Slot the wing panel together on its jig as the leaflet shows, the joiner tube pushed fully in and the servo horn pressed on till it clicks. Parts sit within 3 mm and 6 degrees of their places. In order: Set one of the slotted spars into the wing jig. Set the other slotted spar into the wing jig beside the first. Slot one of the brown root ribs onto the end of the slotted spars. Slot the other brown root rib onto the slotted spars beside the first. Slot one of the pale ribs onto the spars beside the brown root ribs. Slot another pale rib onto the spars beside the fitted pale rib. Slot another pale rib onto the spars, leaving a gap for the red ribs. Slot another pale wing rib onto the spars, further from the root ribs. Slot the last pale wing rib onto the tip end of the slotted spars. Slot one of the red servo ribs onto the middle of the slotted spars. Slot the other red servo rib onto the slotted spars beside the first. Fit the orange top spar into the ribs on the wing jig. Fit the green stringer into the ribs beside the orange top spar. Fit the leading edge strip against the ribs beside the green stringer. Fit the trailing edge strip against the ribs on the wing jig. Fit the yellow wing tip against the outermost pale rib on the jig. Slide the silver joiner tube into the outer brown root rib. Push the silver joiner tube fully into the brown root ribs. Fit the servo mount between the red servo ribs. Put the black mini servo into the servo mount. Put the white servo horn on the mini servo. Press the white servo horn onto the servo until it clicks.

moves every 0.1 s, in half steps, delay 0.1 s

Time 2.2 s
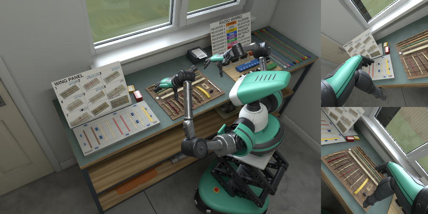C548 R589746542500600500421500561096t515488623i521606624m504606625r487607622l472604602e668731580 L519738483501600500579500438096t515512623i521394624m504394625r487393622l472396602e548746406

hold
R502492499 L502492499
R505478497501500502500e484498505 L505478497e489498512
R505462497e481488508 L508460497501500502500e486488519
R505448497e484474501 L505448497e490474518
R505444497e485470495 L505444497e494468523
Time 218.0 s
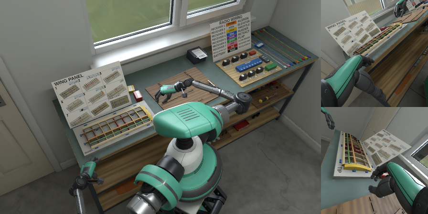C548 R512792521468594495406468511020t515529625i524564625m506564625r490540566l479539559e625754484 L429809404523593528511526404096t515512623i521394624m504394625r487393622l472396602e455750297

R547500536500538494500
R547500536499538496500
R547498534499538496500
R547498534499540496500e516486467
R545500533499540496500e512490472
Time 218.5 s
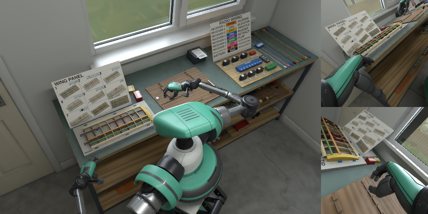C548 R523792530471596504413472540020t515529625i524564625m506564625r490540566l479539559e630750476 L429809404523593528511526404096t515512623i521394624m504394625r487393622l472396602e455750297

R548500532497538497500e512490472
R548500532497538497500e508492477
R548498532497538497500e507496479
R548498532497538497500e507502481
R550500533497540497500e506504483
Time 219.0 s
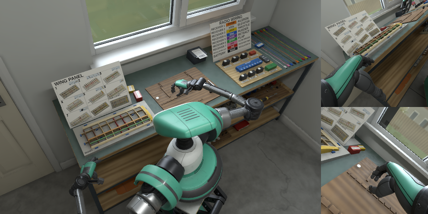C548 R536792540477597511431476568020t515529625i524564625m506564625r490540566l479539559e633748470 L429809404523593528511526404096t515512623i521394624m504394625r487393622l472396602e455750297

R551500531497540497500e502508488
R549498530497540497500
R549498530497538497500
R551500531495538496500
R551500531494538498500
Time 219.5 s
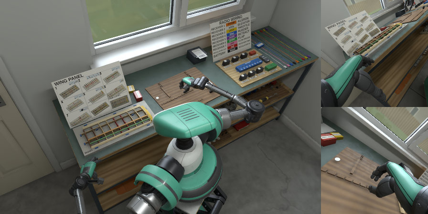C548 R549792549484598515459480589020t515529625i524564625m506564625r490540566l479539559e634749467 L429809404523593528511526404096t515512623i521394624m504394625r487393622l472396602e455750296

R549500530496540499500
R549500528496540499500e497506508
R551498529494538498500e496508511
R551498529494538498500
R551500529494538498500t500501500i500499500
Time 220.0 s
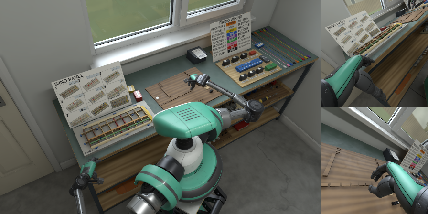C548 R562792557491599514492485599020t515529625i524564625m506564625r490540566l479539559e633750468 L429809404523593528511526404096t515512623i521394624m504394625r487393622l472396602e455750297

R552500527494538498500
R552500527494538498500
R552500527496540499500
R551498529496540499500e489504526
R553498530494538498500
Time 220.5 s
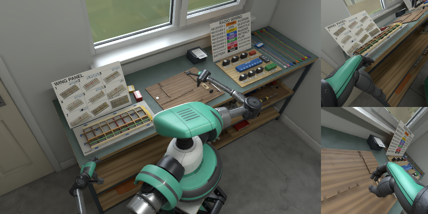C548 R576792565496599512527489596019t515530625i524563625m506564625r490540566l479539559e631749473 L429809404523593528511526404096t515512623i521394624m504394625r487393622l472396602e455750297

R551500529494538498500
R552500527495538496500
R552500527495538496500
R551498529496538499500
R551500529496540499500
